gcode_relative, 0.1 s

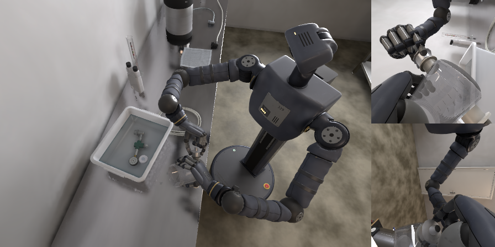R 513 -36 1189, 39 61 -69, -82 58 5, 16, tips 16 25 124, 15 68 125, 6 44 65, -10 41 58, -21 40 53. L 596 -7 1150, 57 -59 -57, 37 81 -46, 73, tips 17 -2 124, 21 -89 125, 4 -91 125, -13 -92 121, -27 -90 109. Camera 762 238 1945, -32 -45 -83, -82 57 1

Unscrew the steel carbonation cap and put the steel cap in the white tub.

T1 G91 G1 X-0.4 Y-0.3 Z-0.1 A-4.5 B-6.4 C7.9 S1.9
T1 M100 (middle) 0.0 0.5 -0.9
T1 M100 (ring) -0.4 0.8 -1.0
T2 G91 G1 X-0.9 Y-2.7 Z-2.8 A1.7 B2.1 C-2.6 S57.5
